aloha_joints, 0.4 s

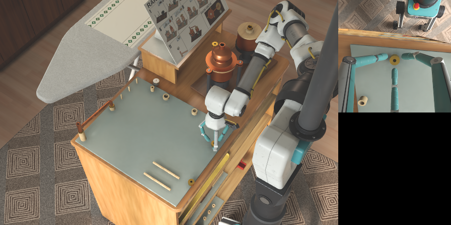R joints 67 53 -122 129 42 -64 28, 325 -183 35, 0 0 -100, 42 91 0, 37, tips 0 -25 200, 21 13 200, -22 13 199. Torso joints 529. Base. Camera -146 678 1615, 37 -45 -81, -81 -58 -4
[1.169, 0.920, -2.137, 2.257, 0.740, -1.125, 0.480, 0.21, 0.000, -0.025, 0.200, 0.021, 0.013, 0.200, -0.022, 0.013, 0.199, 0.529, 0.000, 0.000, 0.000]

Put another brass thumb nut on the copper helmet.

[1.148, 0.911, -2.139, 2.232, 0.722, -1.108, 0.481, 0.21, 0.000, -0.024, 0.200, 0.020, 0.012, 0.199, -0.021, 0.012, 0.199, 0.529, 0.000, 0.000, 0.000]
